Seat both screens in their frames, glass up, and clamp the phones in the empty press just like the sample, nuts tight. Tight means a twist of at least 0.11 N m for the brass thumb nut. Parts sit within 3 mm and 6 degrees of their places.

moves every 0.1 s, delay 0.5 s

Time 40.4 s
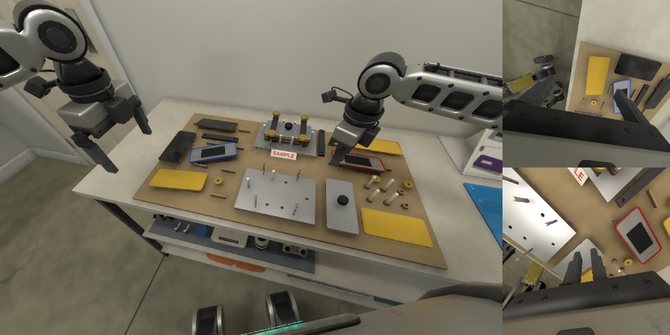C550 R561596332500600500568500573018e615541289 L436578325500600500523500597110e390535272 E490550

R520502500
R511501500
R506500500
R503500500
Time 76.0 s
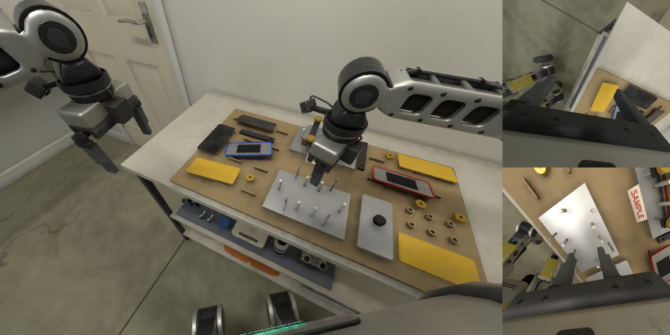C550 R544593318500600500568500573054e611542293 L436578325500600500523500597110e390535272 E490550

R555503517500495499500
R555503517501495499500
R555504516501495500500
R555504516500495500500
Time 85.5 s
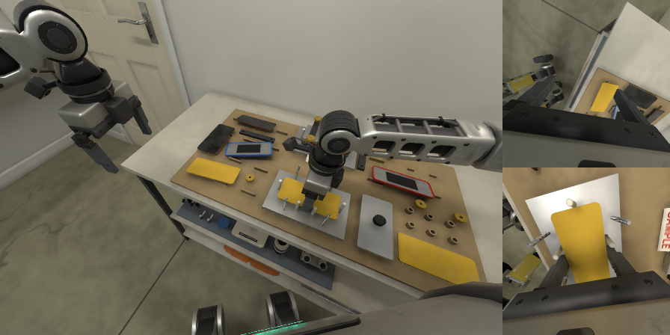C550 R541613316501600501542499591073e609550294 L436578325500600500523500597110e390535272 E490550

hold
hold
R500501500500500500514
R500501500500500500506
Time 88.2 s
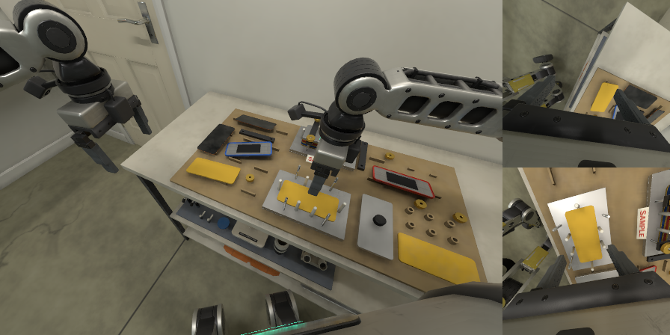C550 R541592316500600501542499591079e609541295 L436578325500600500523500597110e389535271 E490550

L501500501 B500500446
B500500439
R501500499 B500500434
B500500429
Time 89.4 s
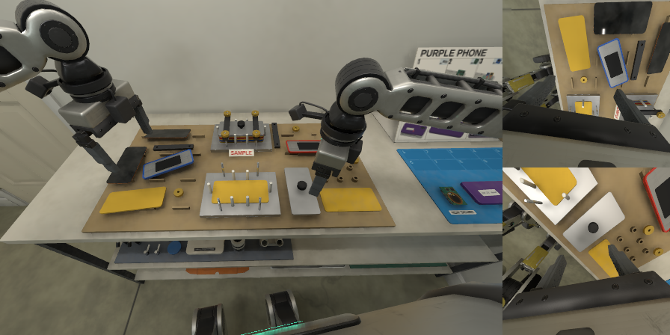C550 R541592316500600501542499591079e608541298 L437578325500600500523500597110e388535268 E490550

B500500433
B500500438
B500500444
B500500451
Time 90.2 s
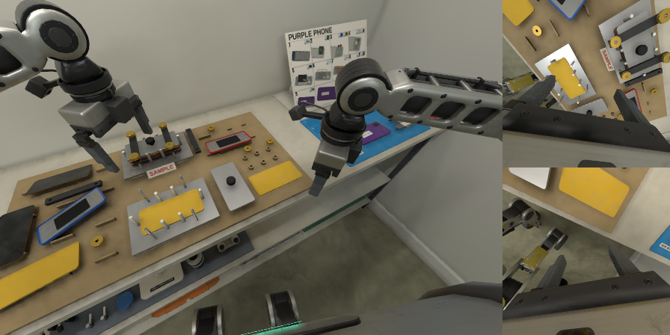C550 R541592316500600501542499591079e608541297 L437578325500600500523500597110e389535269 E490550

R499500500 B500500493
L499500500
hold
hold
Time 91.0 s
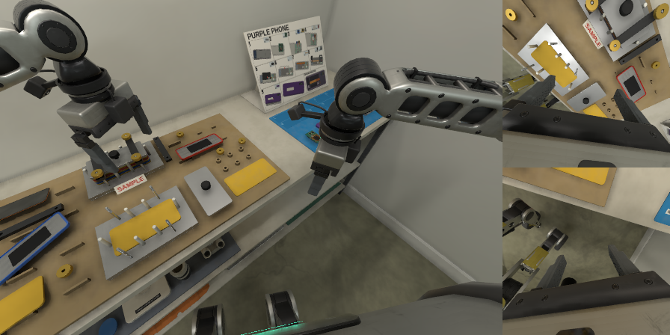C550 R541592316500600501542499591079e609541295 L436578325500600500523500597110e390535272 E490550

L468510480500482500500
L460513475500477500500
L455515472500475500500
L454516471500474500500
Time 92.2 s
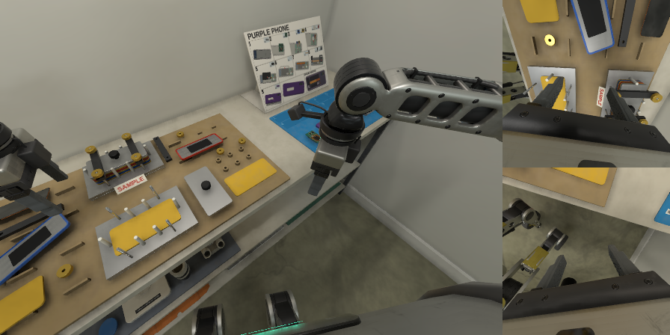C550 R541592316500600501542499591079e609541295 L399590302500600500451500587082e374537237 E490550

L485505490500491500500
L492503495500495500500
L495502497
L498501499499499500500
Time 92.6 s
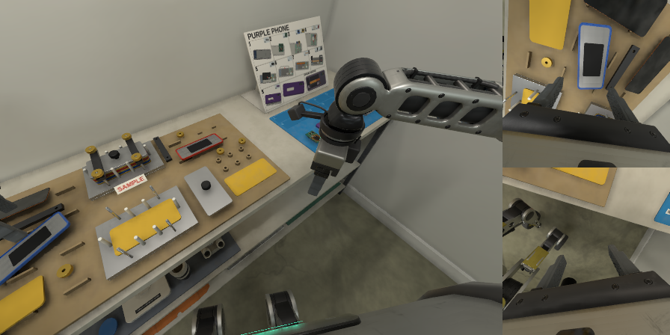C550 R541592316500600501542499591079e609541295 L382596291500600500425500566082e373535220 E490550

hold
L500500500
hold
L500500500
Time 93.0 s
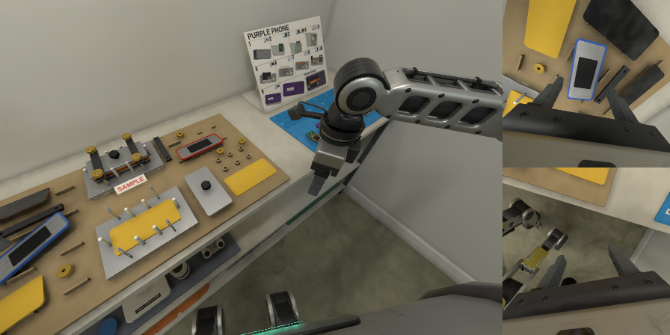C550 R541592316500600501542499591079e609541295 L374599286500600500415500553082e373533215 E490550

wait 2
L502503504500500498500
L505507509500500495500
L509515516500501490500
L512521520499501486500
L510526515499501490500
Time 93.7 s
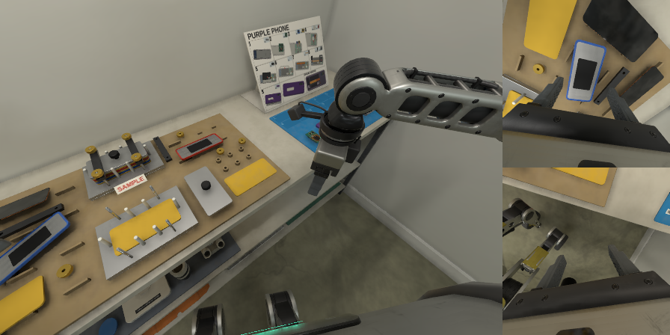C550 R541592316500600501542499591079e609541295 L373599286500600500415501552082e373533215 E490550

L507528507
L505523501
L503515500
L501508500
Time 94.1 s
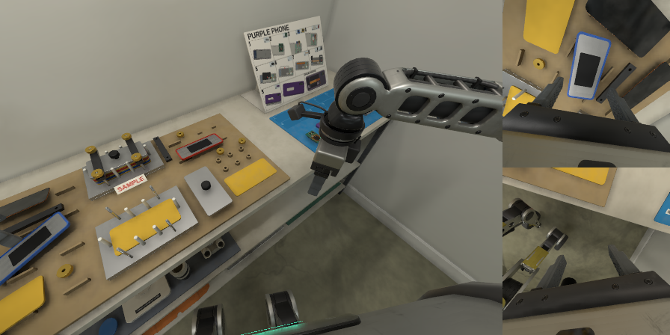C550 R541592316500600501542499591079e609541295 L376603290509600500416508553082e373535219 E490550

L501505500
hold
hold
L500500500500500500481
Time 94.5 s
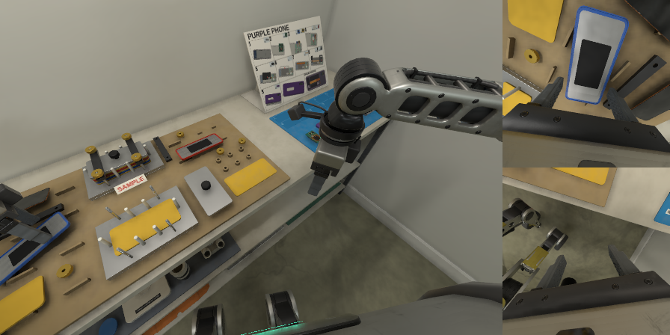C550 R541592316500600501542499591079e609541295 L379614294518598498417516554082e373539226 E490550

hold
hold
hold
hold
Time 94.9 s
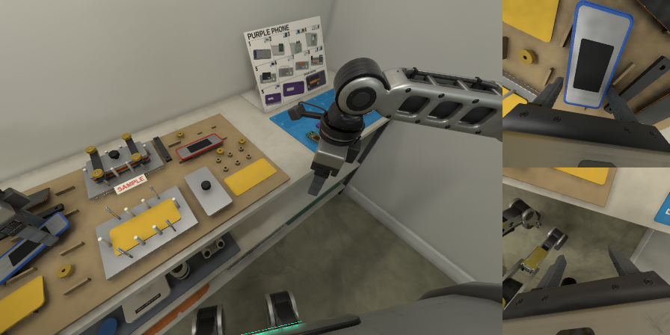C550 R541592316500600501542499591079e609541295 L380616294518598499417516554082e373540226 E490550

hold
L499492500
L499482500
L499468500
L502457500
L514457502500502501500
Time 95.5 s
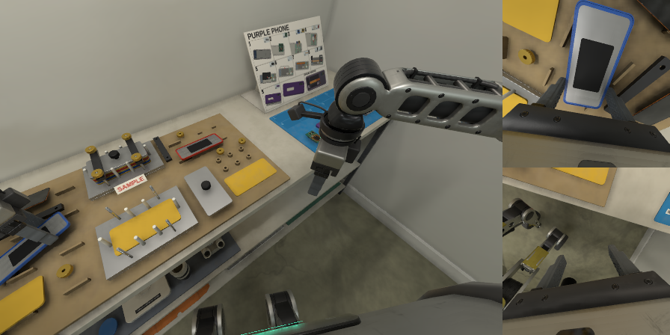C550 R541592316500600501542499591079e609541295 L380616294517598499417516554075e373540226 E490550

L528465504500505502500
L544481507501507503500e499498511
L556495508501509504500e500500519
L561501509501510505500
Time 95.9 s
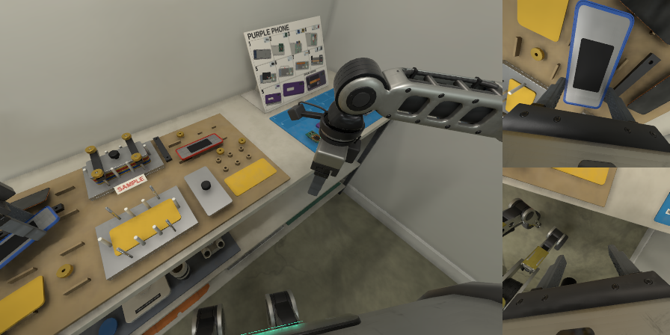C550 R541592316501600501542499591079e609541295 L380606294518598499417515554075e373538224 E490550

L561501509501510505500
L560501508501510504500
L560501508501510504500
L559501509501510504500e516508550
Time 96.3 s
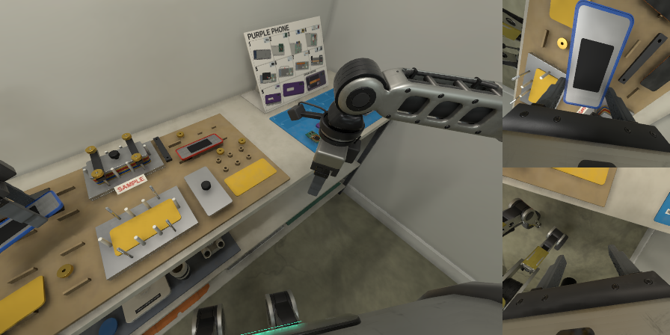C550 R541593316501600501542499591079e609542295 L394594296513599499421511560075e373536225 E490550

L555502508501509504500e521506550
L541509506501507503500e519506538
L525518503501504501500
L511520502500502500500
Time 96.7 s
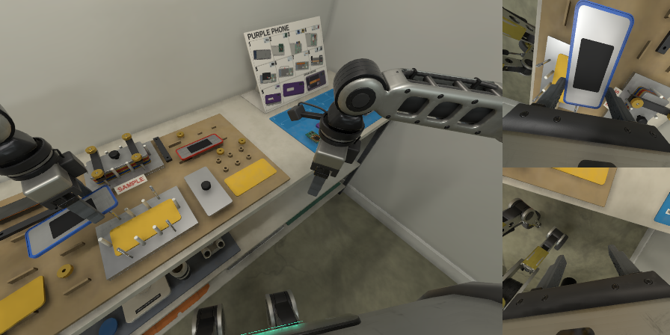C550 R541593316501600501542499591079e609542295 L421595300505600499431505572075e375539240 E490550

L503518501
L500512500
L499506500
hold
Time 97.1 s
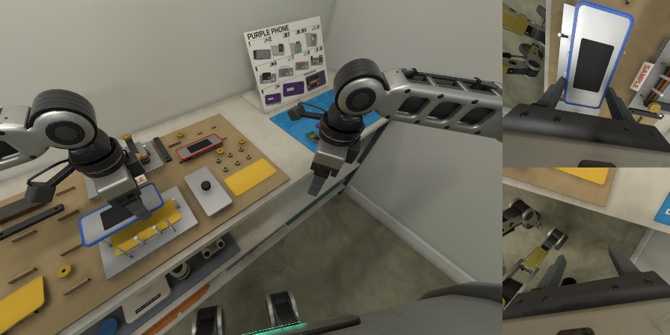C550 R541593316500600501542499591079e609541295 L441597303500600500439500580075e383542260 E490550

hold
hold
hold
hold
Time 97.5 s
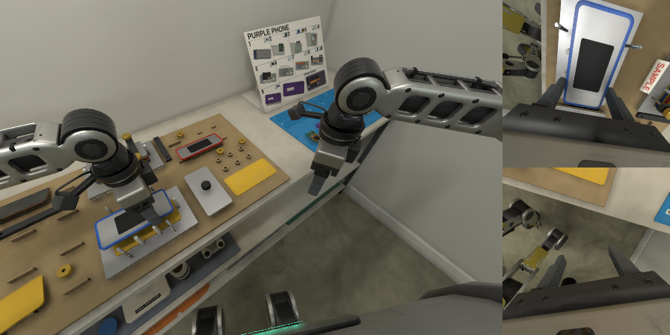C550 R541592316500600501542499591079e609541295 L444604303500600500441500581075e385546263 E490550

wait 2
L501500500
L503501501
L503502502
L501504501
L500505500
L500505500
L500504500
L500504500
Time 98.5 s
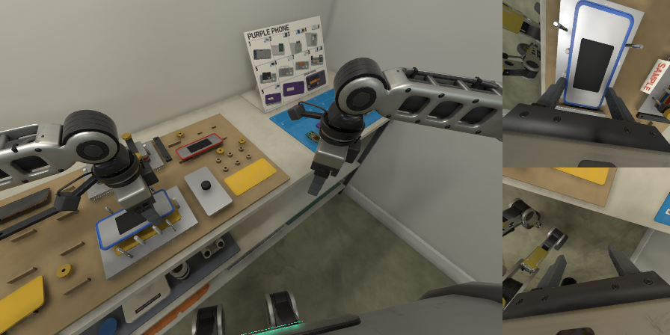C550 R541592316500600501542499591079e609541295 L444605303500600500441500581075e385546263 E490550

L500505500
L500505500
L500504500
L500504500
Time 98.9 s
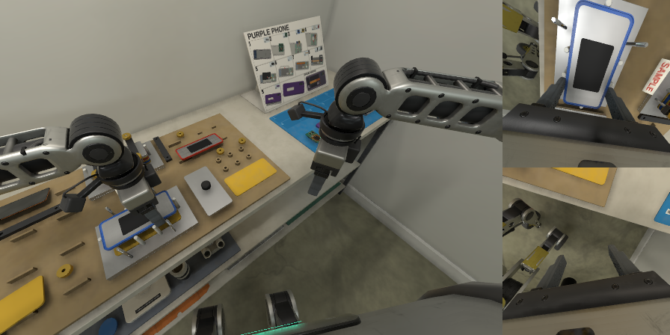C550 R541592316500600501542499591079e609541295 L445607304500600500441500581075e385547263 E490550

L500505500
L500505500
L500505500
L500504500
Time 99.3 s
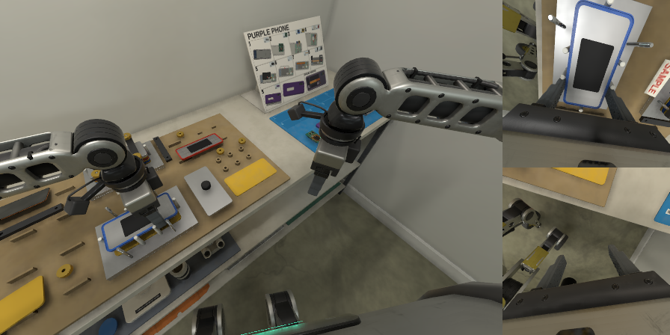C550 R541592316500600501542499591079e609541295 L445609304500600500441500581075e385548263 E490550

L500504500
L500505500
L500505500
L500505500
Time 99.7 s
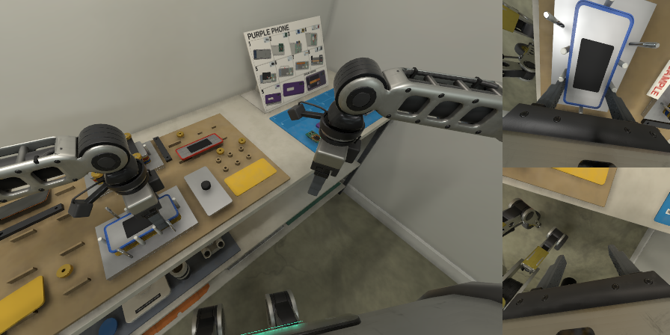C550 R541592316500600501542499591079e609541295 L445611304500600500441500581075e386549263 E490550

hold
L500501499
L500500500
hold
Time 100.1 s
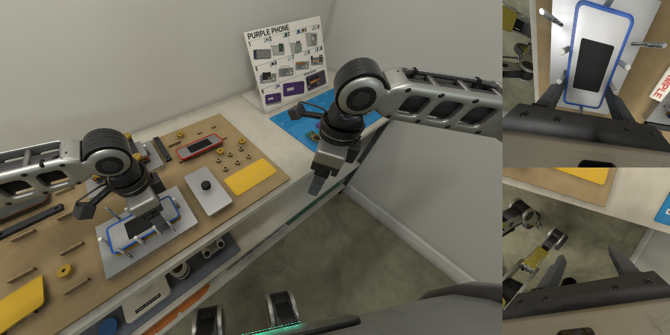C550 R541592316500600501542499591079e609541295 L445614304500600500441500581075e386550263 E490550

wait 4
L500500499500500500514
L499500499500500500505
L499500500
hold
hold
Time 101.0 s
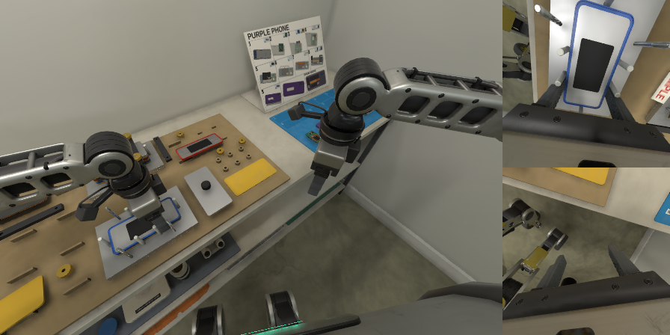C550 R541592316500600501542499591079e609541295 L445615304500600500441500581075e386551263 E490550

hold
hold
hold
L501493500
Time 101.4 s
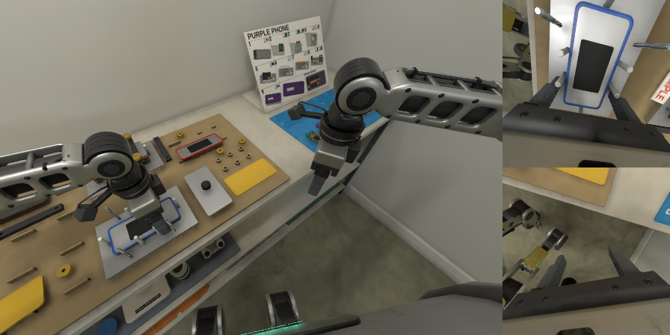C550 R541592316500600501542499591079e609541295 L445615304500600500441500581089e386551263 E490550

L501484500
L500471500
L498460500500500501497
L489458501
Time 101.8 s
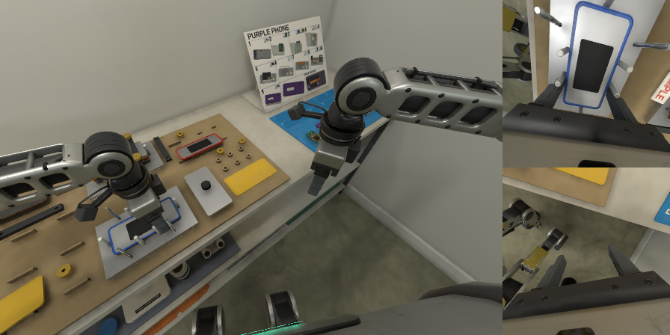C550 R541592316500600501542499591079e609541295 L445615304500600500441500581080e386551263 E490550

L477464501
L460481502
L447496504
L441503504
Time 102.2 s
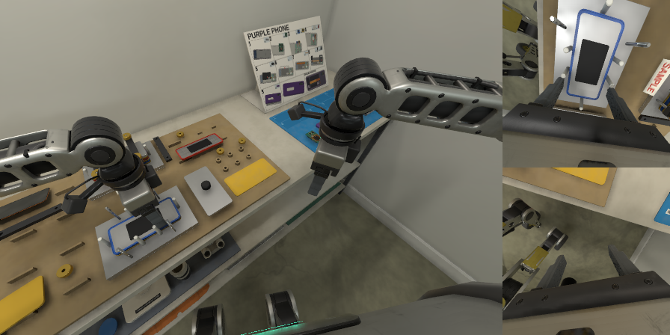C550 R541592316500600501542499591079e609541295 L445608304500600500441500581080e385548263 E490550

L440504504
L440505504500500500500
L440504504
L441504504
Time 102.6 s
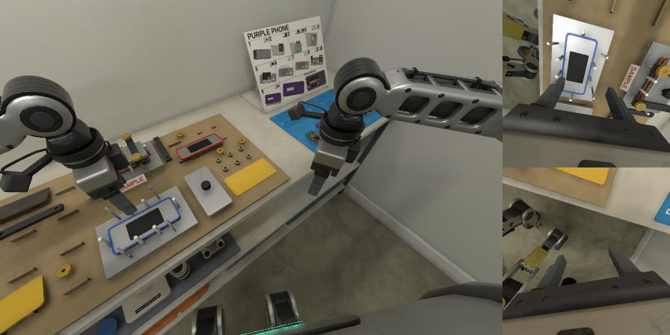C550 R541592316500600501542499591079e609541295 L431593305499600500441499581077e380541257 E490550

L441504504e497495487
L440504504e498494491
L440503504
L441503504
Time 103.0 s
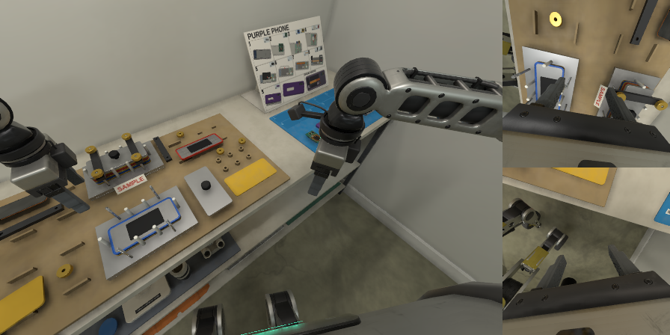C550 R541592316500600501542499591079e609541295 L405595306500600500441500581077e375539242 E490550

L442504504
L446504504
L451503504
L464502504
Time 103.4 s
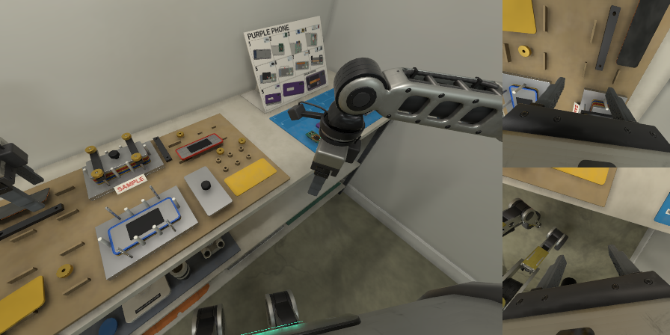C550 R541592316500600501542499591079e609541295 L378596308500600500441500581077e374537236 E490550

L477502503
L486501502
L492500501
L497500501
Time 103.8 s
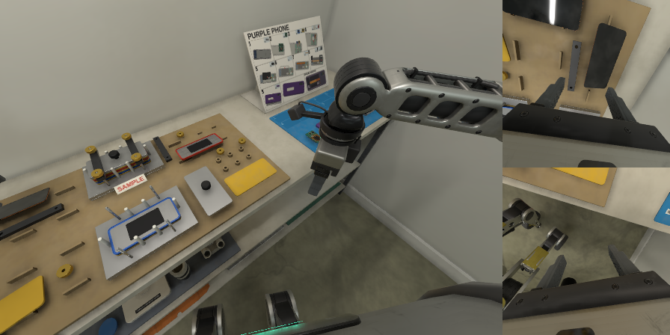C550 R541592316500600501542499591079e609541295 L353598309500600500441500581077e374538240 E490550

hold
hold
hold
hold
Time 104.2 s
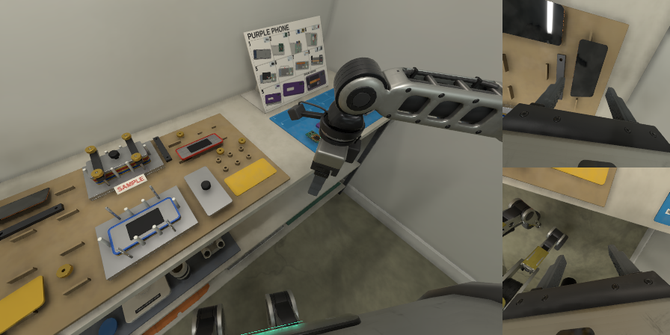C550 R541592316500600501542499591079e609541295 L343599310500600500441500581077e376539246 E490550

L500506500
L500513501
L501524502
L502532502
L501535502
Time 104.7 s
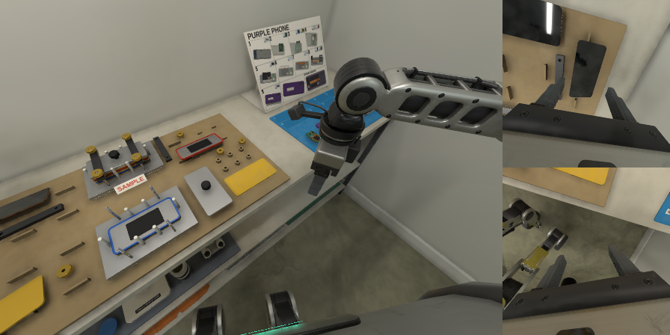C550 R541592316500600501542499591079e609541295 L343599310499600500441500581077e376539246 E490550

L500532501
L500524500
L500516500
L500509500
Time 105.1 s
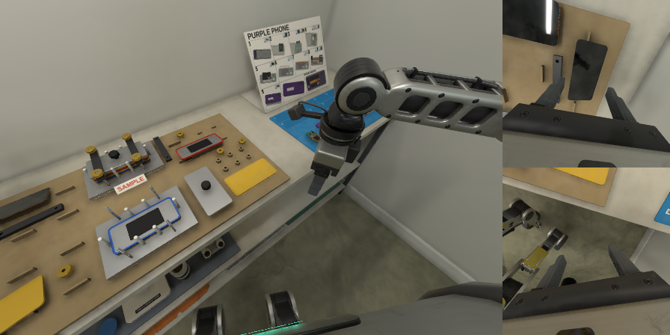C550 R541592316500600501542499591079e609541295 L343604311499600500441500581077e377542247 E490550

L500505500
hold
hold
hold
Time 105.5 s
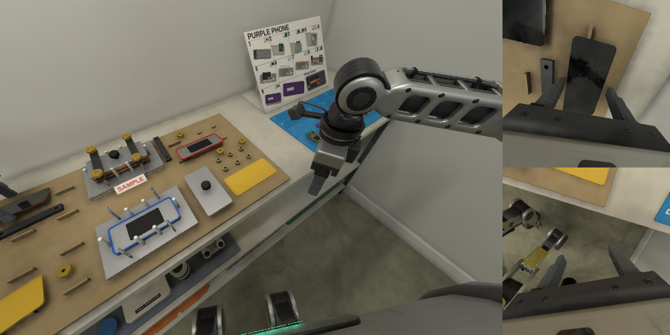C550 R541592316500600501542499591079e609541295 L343618311500600500441500581077e379547250 E490550

L500502500500500500490
hold
L500502500
hold
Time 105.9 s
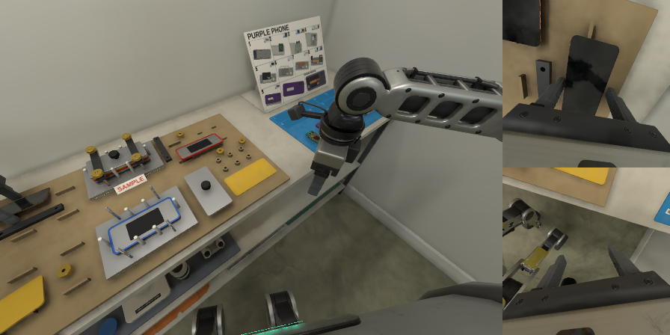C550 R541592316500600501542499591079e609541295 L343620311500600500441500581077e379548251 E490550

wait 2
L500494500e498494499
L500484500e496489497
L499468500
L502457499
L513456498
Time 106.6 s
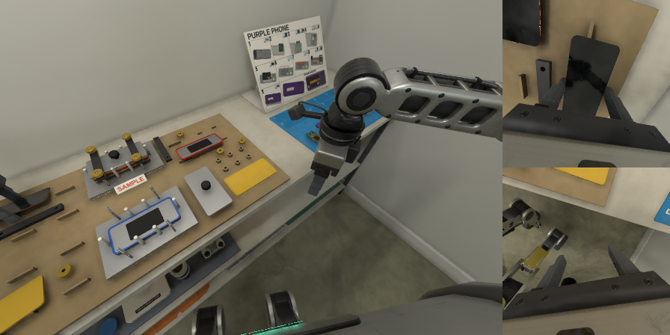C550 R541592316500600501542499591079e609541295 L343620311500600500441500581070e379548251 E490550

L527462496
L543477494
L556492492
L562499491
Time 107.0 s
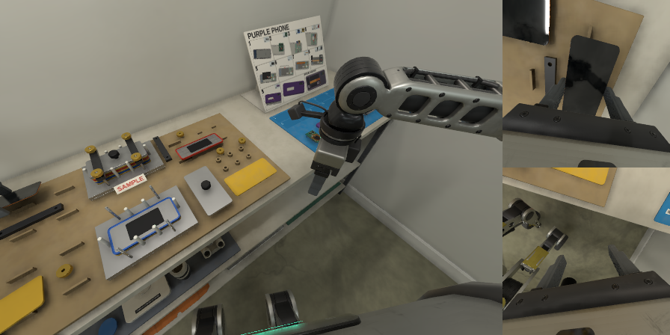C550 R541592316501600501542499591079e609541295 L343610311500600500441500581069e378544249 E490550

L563499491
L563499491
L563499491e500498501
L563498491e501498507
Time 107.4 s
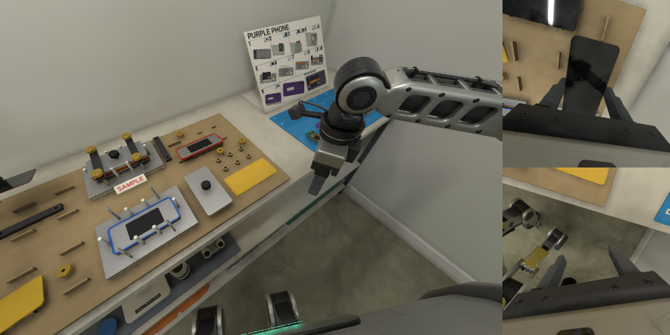C550 R541592316500600501542499591079e609541295 L358597309499600500441499581069e374538240 E490550

L564498491
L564499491
L563499491
L561499492
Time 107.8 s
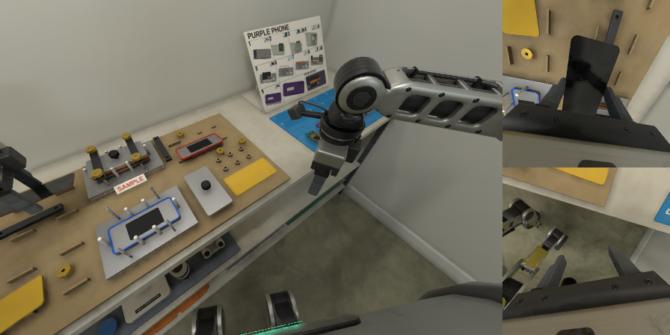C550 R541592316501600501542499591079e609541295 L385596305499600500441499581069e373538234 E490550

L557501492
L543509494e510506527
L527517496
L513520498
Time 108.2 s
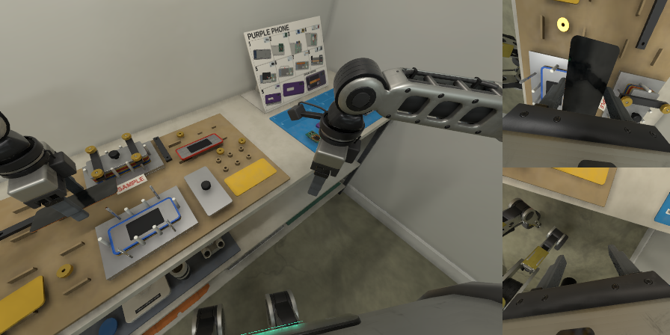C550 R541592316501600501542499591079e609541295 L413595301499600500441499580069e374539239 E490550

L504519499500500499500
L500512500
L500506500
L500502500
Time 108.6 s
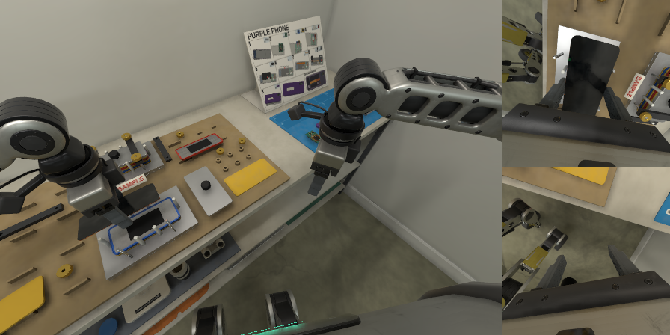C550 R541592316501600501542499591079e609541295 L434598298499600500441499580069e378542252 E490550

hold
hold
hold
hold
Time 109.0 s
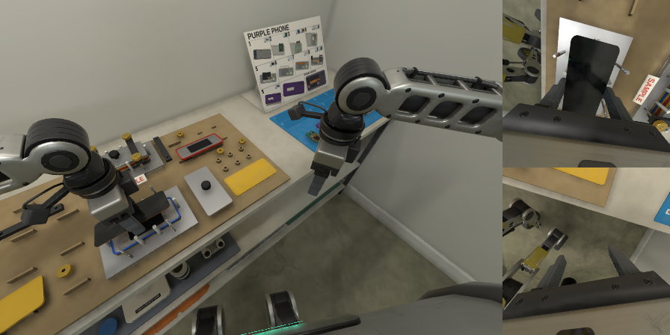C550 R541592316500600501542499591079e609541295 L437604298500600500441500580069e380545254 E490550

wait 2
L501500501
L503501503
L504502503
L502503501
L501504500
L500505500
L500505500
L500505500
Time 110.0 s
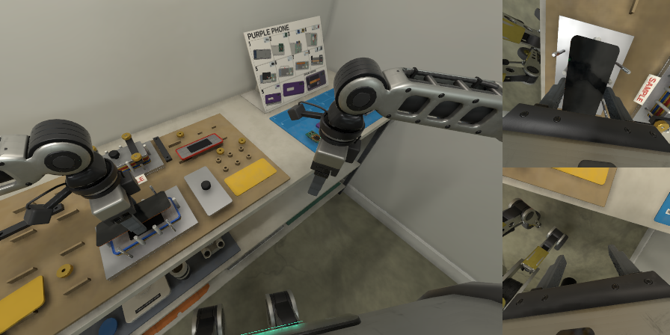C550 R541592316500600501542499591079e609541295 L437605298500600500441500580069e380545255 E490550

L500505500
L500505500
L500505500
L500505500
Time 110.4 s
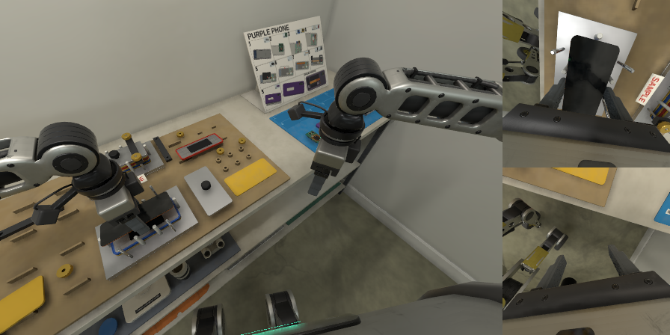C550 R541592316500600501542499591079e609541295 L438606299500600500441500580069e381546255 E490550

L500505500
L500505500
L500505500
L500505500
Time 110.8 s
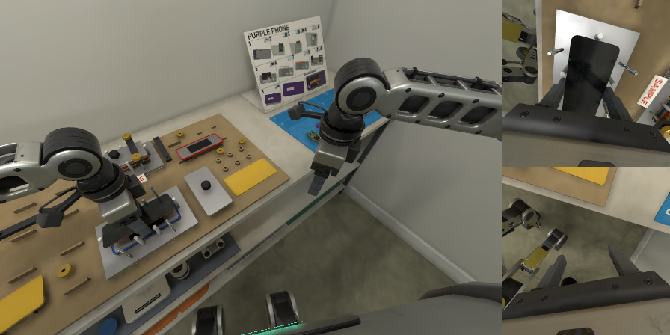C550 R541592316500600501542499591079e609541295 L438609299500600500441500580069e381547255 E490550

L500505500
hold
hold
hold
